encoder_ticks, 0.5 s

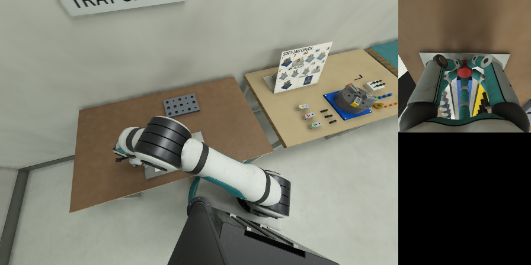R joints -89 53 90 0 38 108, 71 584 51, 0 0 -100, 94 -33 0, 25, tips 0 -21 146, 20 -7 145, 12 17 145, -12 16 146, -19 -7 145. Torso joints 803. Base. Head 18 66. Camera -4 209 875, 39 12 -91, 30 -95 0
1037,2651,3067,2049,2475,3276,25,0,-21,146,20,-7,145,12,17,145,-12,16,146,-19,-7,145,803,0,0,2048,2248,2796

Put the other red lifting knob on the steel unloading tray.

1038,2655,3062,2049,2477,3887,26,0,-22,146,21,-7,145,13,16,145,-12,17,146,-20,-7,145,803,0,0,2048,2248,2796
